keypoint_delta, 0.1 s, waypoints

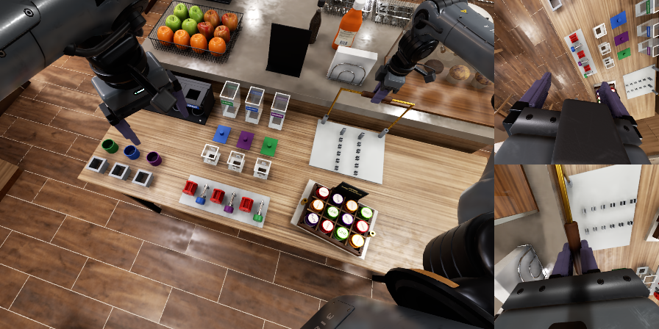R 453 627 537, 0 100 0, -28 0 -96, 19. L -170 362 248, 0 100 0, 80 0 60, 94. Base. Camera 1606, 0 91 40, 100 0 0

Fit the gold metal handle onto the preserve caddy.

R499500500496500482506500519 L500500500 B495526489
